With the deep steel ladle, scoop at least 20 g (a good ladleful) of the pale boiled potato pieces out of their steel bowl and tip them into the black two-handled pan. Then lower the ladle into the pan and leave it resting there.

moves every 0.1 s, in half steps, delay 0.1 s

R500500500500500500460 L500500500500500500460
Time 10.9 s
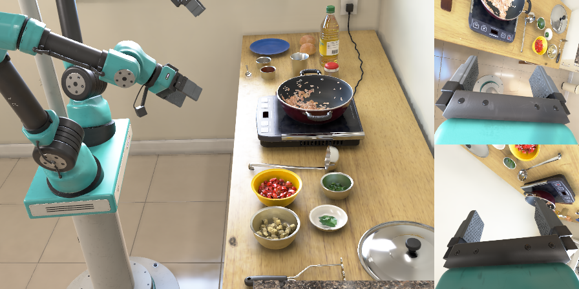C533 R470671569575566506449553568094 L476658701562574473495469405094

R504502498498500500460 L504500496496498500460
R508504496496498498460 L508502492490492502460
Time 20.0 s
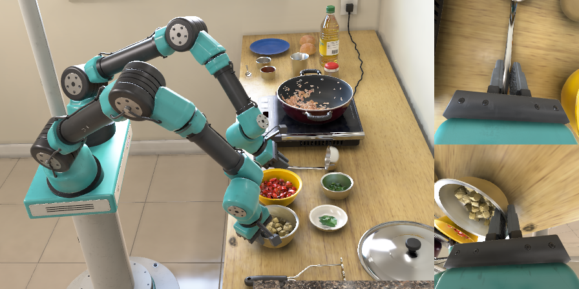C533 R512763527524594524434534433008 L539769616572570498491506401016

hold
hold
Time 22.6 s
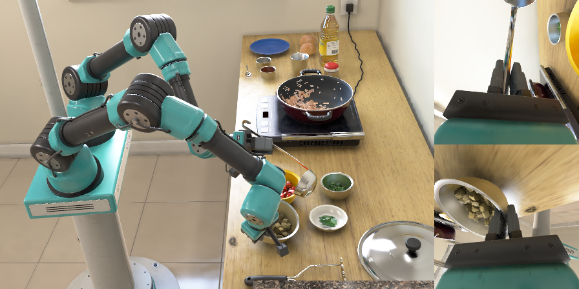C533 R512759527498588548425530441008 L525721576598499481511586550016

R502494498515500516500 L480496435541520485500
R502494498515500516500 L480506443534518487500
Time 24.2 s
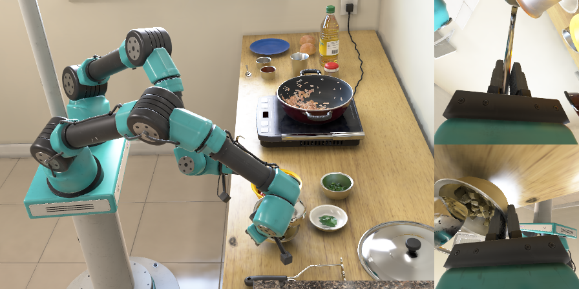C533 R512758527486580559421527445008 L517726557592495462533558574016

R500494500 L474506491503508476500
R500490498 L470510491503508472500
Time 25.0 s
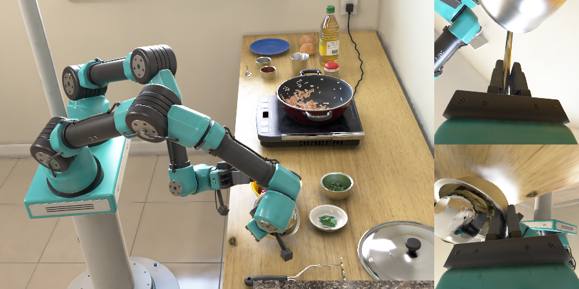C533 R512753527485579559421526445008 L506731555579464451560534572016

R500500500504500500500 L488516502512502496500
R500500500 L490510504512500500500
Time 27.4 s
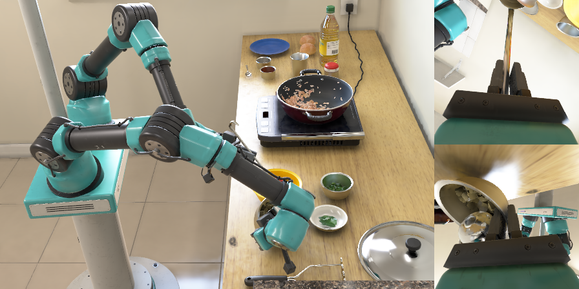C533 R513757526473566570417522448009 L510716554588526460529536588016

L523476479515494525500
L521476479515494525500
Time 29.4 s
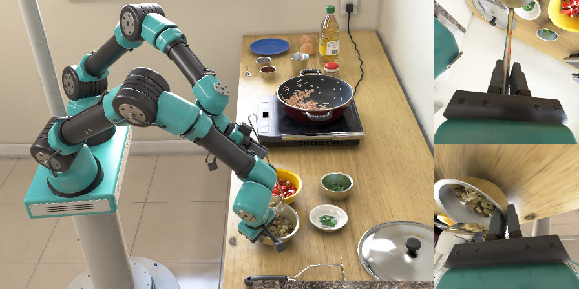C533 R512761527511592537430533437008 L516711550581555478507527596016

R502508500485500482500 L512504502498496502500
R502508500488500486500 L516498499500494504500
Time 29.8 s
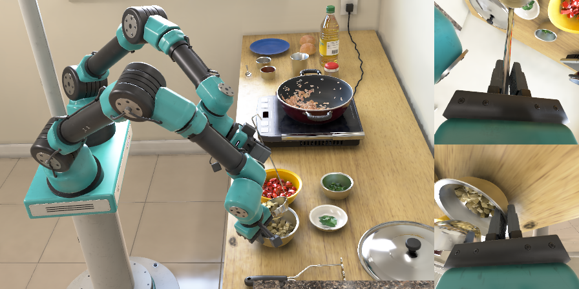C533 R512763527522594526433534434008 L519711550581556481503528596016

hold
R500498500
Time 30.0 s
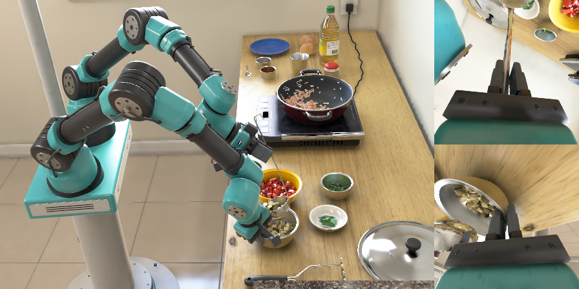C533 R512763527524594524434534433008 L520711550580557482502528596016

hold
hold
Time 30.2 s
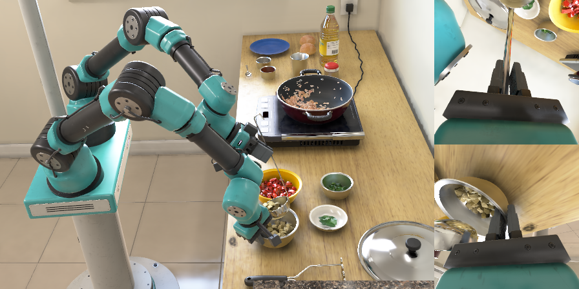C533 R512763527524594524434534433008 L520711550580557481502528596016

hold
hold
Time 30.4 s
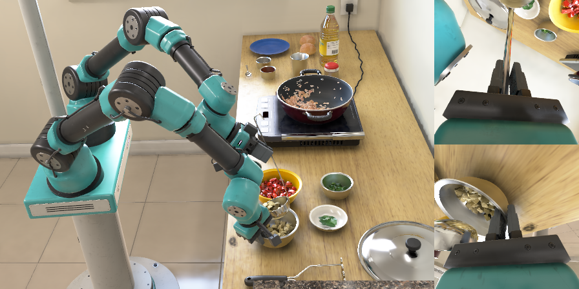C533 R512763527524594524434534433008 L520711550580557481502528596016

hold
hold
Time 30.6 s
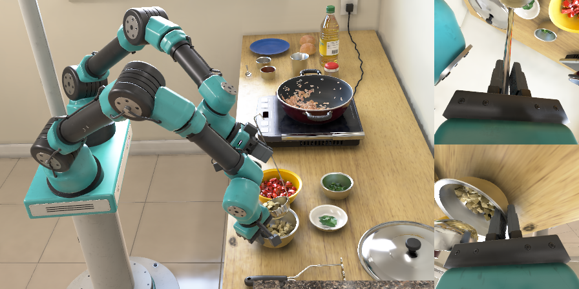C533 R512763527524594524434534433008 L520711550580557481502528596016

hold
R500502500500500500524 L504494506500498502500
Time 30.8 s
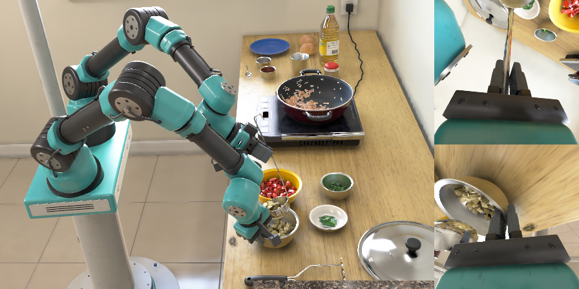C533 R512763527524594525434534433008 L520711550580557481502528596016

R500504500 L508484514500496504500
L517472527500494506500
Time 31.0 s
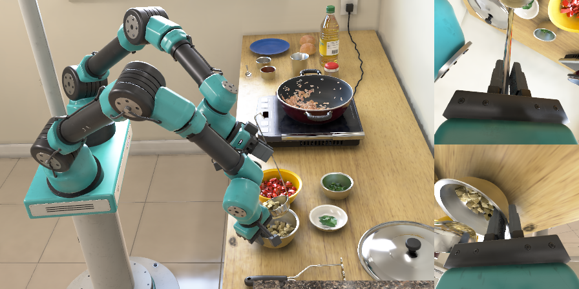C533 R512764527524594524434534433016 L521710551580558482501528596016

L521460541500490510500
L526456551498484512500
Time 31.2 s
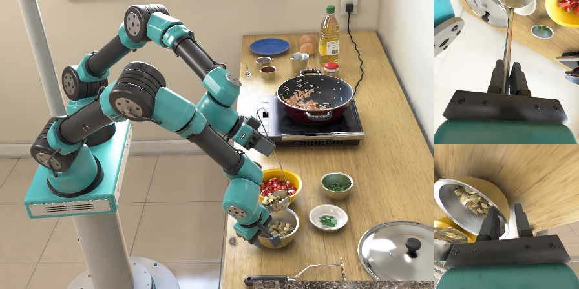C533 R512764527524594524434534433032 L523707554579560485497528596016

L526456559496480510500
L524460569496476508500
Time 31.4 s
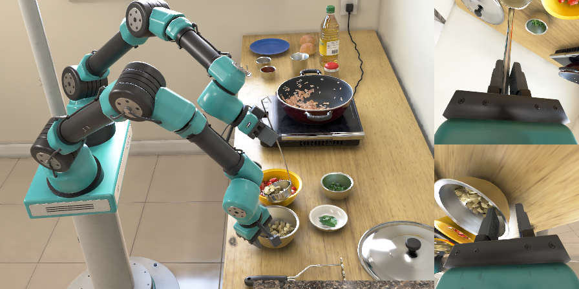C533 R512764527524594524434534433032 L525702560576564490490528595016

R500498500 L521460577496472508500
R498488498 L519464585492466506500
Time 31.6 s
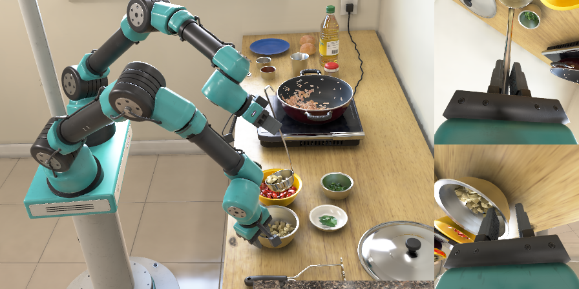C533 R512764527524594525434534433032 L528698568575566496480529594016

R494476496 L517468589490462506500
R490464492 L515470596492458504500
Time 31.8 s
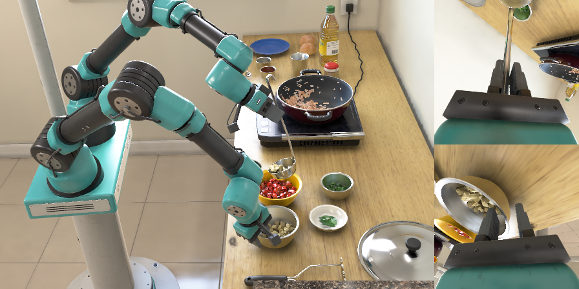C533 R512762526524594524434534433032 L530694577574568503467531589016

R488458490 L513474598492458502500
R482452491 L509472598490456502500
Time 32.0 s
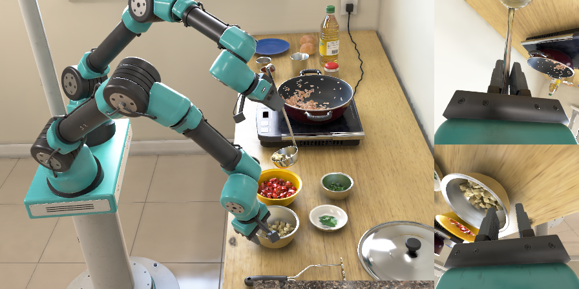C533 R511758525524594524434534433032 L532691588571569513453533582016

R474452493 L511474598490456504500
R466450493 L509474592490456504500
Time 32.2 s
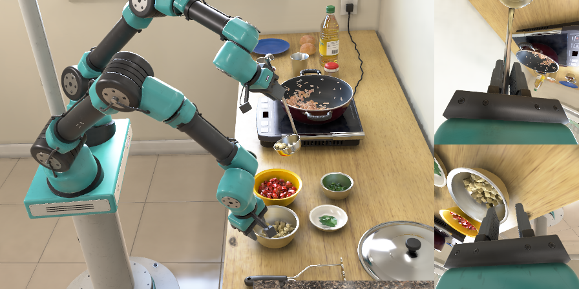C533 R508753525524594524434534433032 L533688599567571522440535572016

R458448495 L511474592490456502500
R450442500 L509474592490456500500
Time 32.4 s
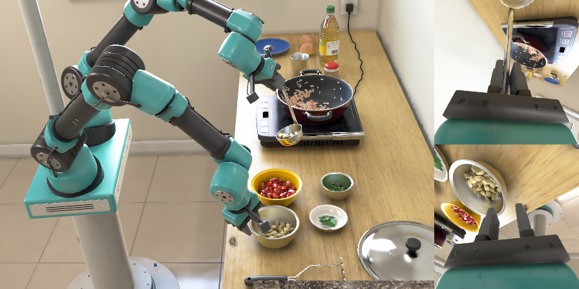C533 R504747524524594524434534433032 L534685609562573529428537559016

R444442502 L507478594490456500500
R444446502 L507482594488458498500
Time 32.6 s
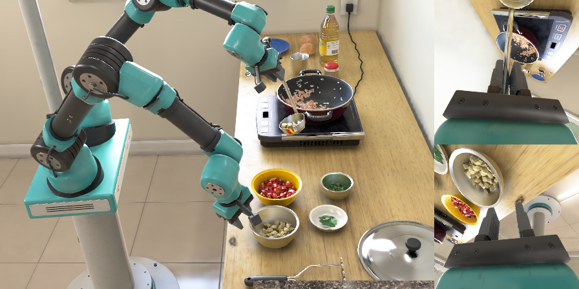C533 R498741524524594524434534433032 L535683619556574537420539545016

R448452502 L507488594488458496500
R462464503 L505492596488460492500
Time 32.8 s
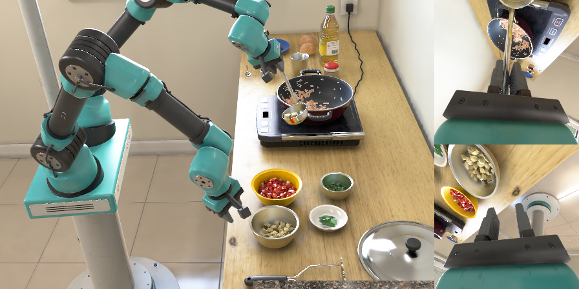C533 R492735524524594524434534433032 L536681629551576541414541530016

R476478501 L503494598486460490500
R490492500 L503500596486462490500
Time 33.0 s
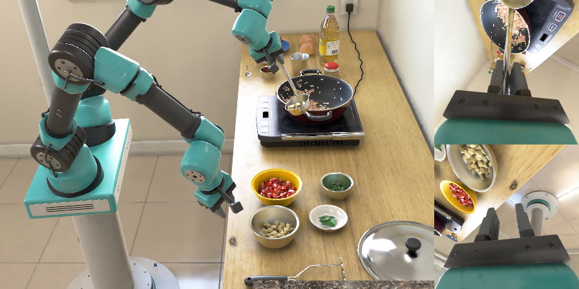C533 R489731524524594524434534433032 L537680640546576545412545515016

L503506600488460488500
L503510598488462486500
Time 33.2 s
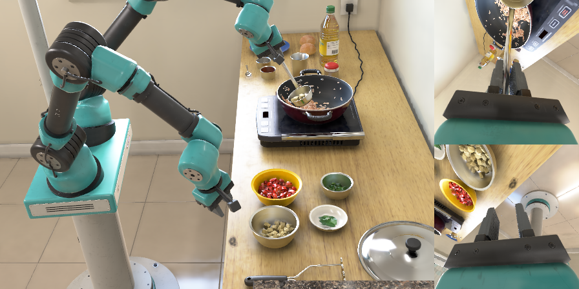C533 R488731524524594524434534433032 L537680651542577547413548499016

L503512596485462484500
L503514590485464482500
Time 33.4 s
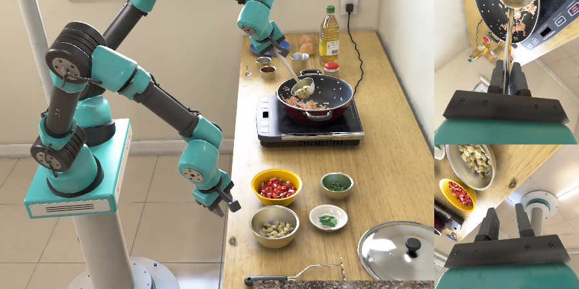C533 R488731524524594525434534433032 L538682662539577550417553484016

L503518584487466480500
L501520574489470476500
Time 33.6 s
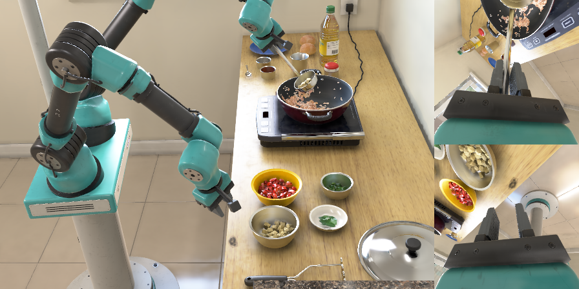C533 R488731524524594525434534433032 L538684671538578551424557470016

L496524562491474472500
L492530550493478468500
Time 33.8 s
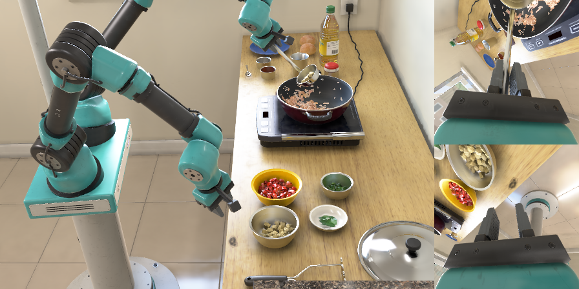C533 R488731524524594525434534433032 L538686679539576552433562460016

L487536538495484464500
L483544525499488458500
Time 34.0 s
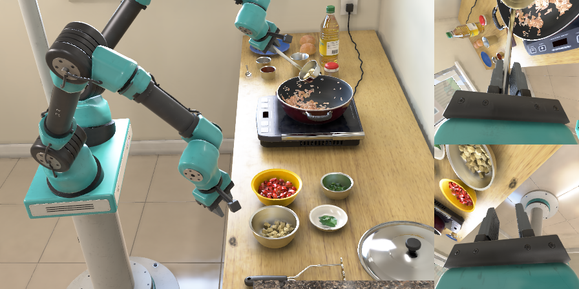C533 R488731524524594525434534433032 L538690684545572553444569453016

L480552515502492454500
L482556505504496452500
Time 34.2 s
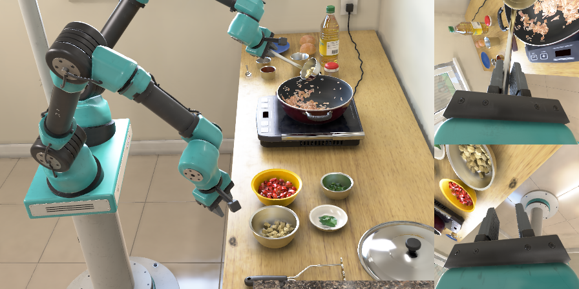C533 R488731524524594525434534433032 L536695687554564555459577451016

L484560499506500450500
L490560496508500448500
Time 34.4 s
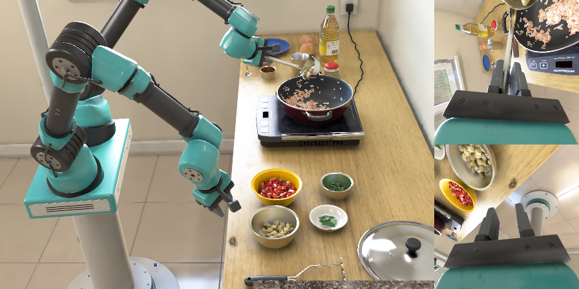C533 R488731524524594525434534433032 L534701687564552556474584452016

L494558498508500450500
L498552498508500452500
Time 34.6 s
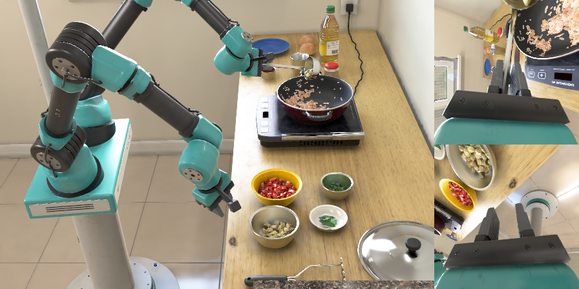C533 R488731524524594525434534433032 L533708687573537557491588454016

L500546498506500454500
L502538496506500456500
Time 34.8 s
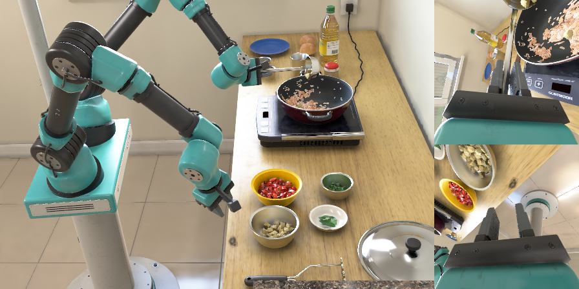C533 R488731524524594525434534433032 L533713687579523557506590456016

L502532498507498458500
L504526500507498462500
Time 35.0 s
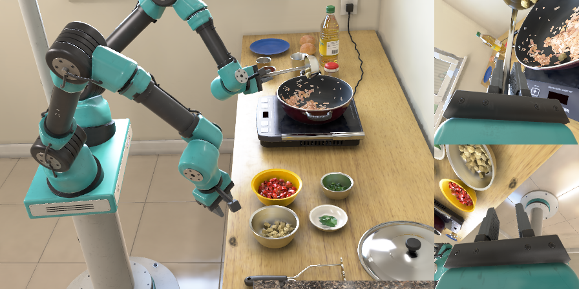C533 R488731524524594524434534433032 L533717687581508558521588458016

L504524502505500464500
L506522502505500464500
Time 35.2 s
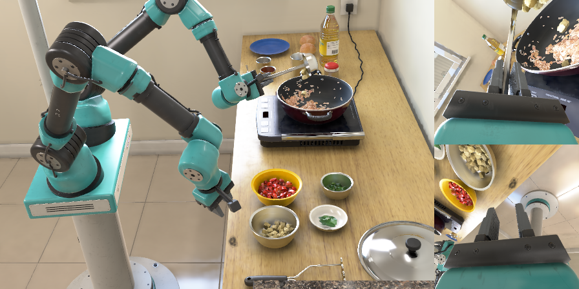C533 R488731524524594524434534433032 L534720687581496558533585459016

L508520502505500466500
L508516500505500472500
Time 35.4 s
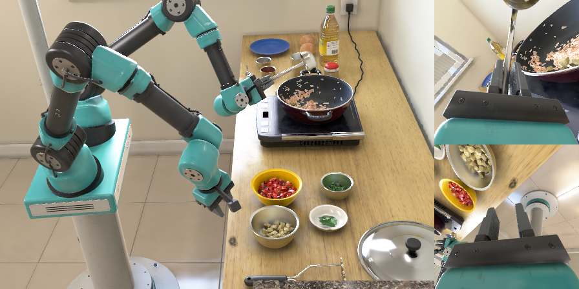C533 R488731524524594524434534433032 L534722687580484558544580460016

L506510500503500478500
L504504500502498488500
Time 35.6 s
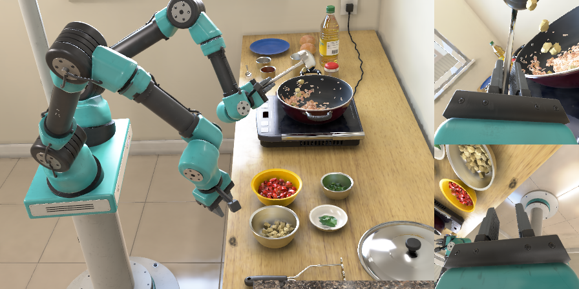C533 R488731524524594524434534433032 L535724687578476557552576461016

hold
hold
